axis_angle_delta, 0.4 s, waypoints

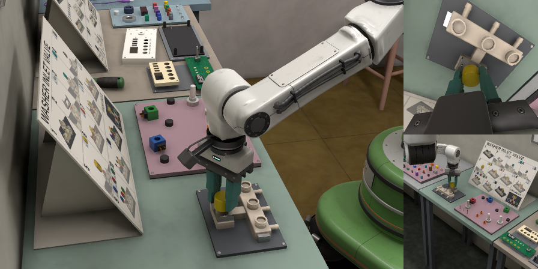R 903 113 46, 0 0 -100, -24 97 0, 31. Base. Camera 1449 757 744, -51 -66 -55, -80 60 2

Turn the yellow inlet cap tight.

position: 0.0 0.0 0.2; rotation: 0.00 0.00 -1.00 15.4; gripper: 4.6
base: 0.0 0.0 0.0
